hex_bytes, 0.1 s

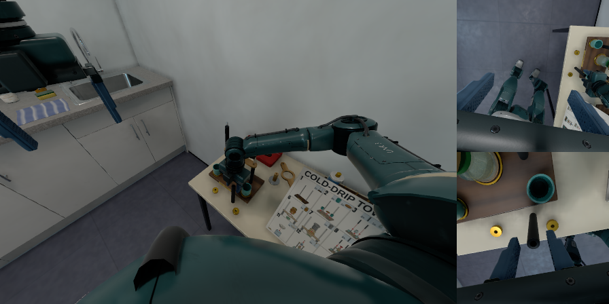R 21 535 340, 0 100 0, 76 0 -64, 40. L -258 152 212, 0 100 0, 79 0 61, 110. Base. Head -18 45. Camera 665, 0 71 71, 100 0 0

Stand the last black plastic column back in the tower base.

802800874800800800A2E800800800800800800000800800800800800
